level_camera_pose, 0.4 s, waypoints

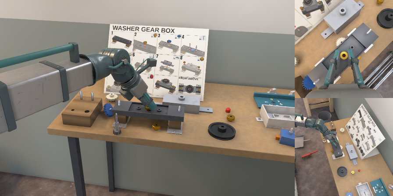R 14 431 765, 45 81 37, 63 0 -77, 21. Camera 507, 1 47 88, 100 -2 0
R504608441545581537563500423021

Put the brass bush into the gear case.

R504611441545582537563500423000
